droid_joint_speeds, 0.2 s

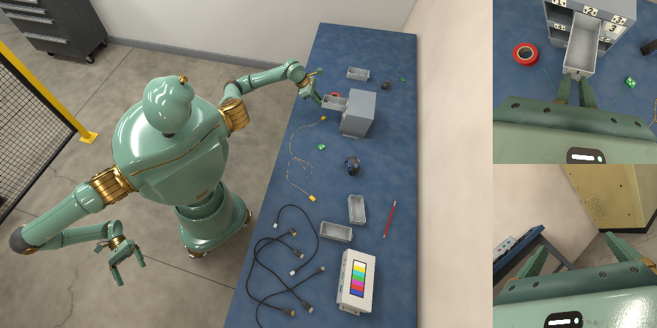R joints -27 80 -56 121 -60 -108 17, 257 -394 788, 100 -2 -7, -4 -93 -36, 110. L joints -47 22 91 112 -126 82 -37, 127 696 920, 55 40 -73, 59 -81 0, 17. Torso joints 237. Base. Camera 668 -60 1832, -44 26 -86, 58 81 -6

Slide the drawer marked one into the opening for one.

[0.00, 0.00, 0.00, 0.01, 0.00, 0.00, -0.01, 0.00, -0.04, -0.07, 0.18, -0.37, 0.23, 0.08, -0.52, 1.00, 0.000, 0.000, 0.000, 0.00]
